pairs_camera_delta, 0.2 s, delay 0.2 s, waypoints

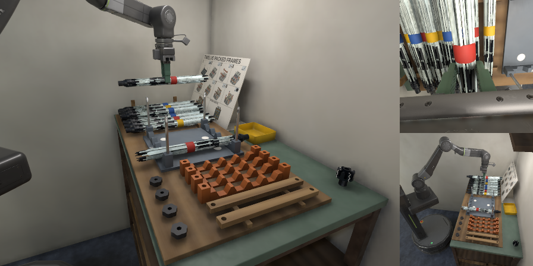R -137 -220 913, -1 93 38, 41 35 -84, 31. Base. Camera 343, 1 -93 -37

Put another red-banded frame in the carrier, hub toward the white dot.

position x=+50 y=+41 z=-102 rotation rx=-0.4 ry=-0.6 rz=-0.2 grip=-31 | base forward=+0 left=+0 turn_left=+0.0
